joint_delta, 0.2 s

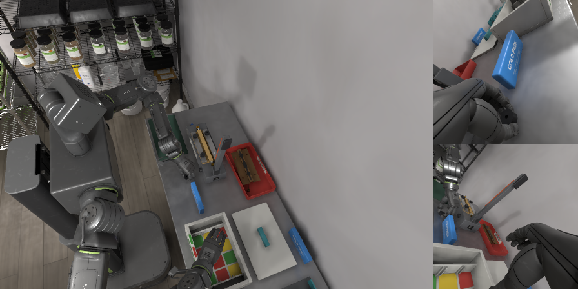R joints 119 119 -121 125 124 -47 -56, 365 -340 1041, 31 33 -89, 61 65 45, 81, tips 13 -11 103, 18 89 104, 3 89 105, -11 90 102, -24 88 86. L joints 72 42 -108 124 31 -47 53, 389 36 862, 0 0 -100, -64 77 0, 17, tips 13 -24 104, 19 -53 105, 5 -54 105, -8 -34 53, -18 -33 48. Torso joints 759. Base. Camera 232 -575 1978, 26 54 -80, 93 -35 7

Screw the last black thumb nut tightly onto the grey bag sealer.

Rt500500500i500500500m500500500r500500500l500500500 L499500500500499499501485t502478492i499511497m500511496r500500498l501499498
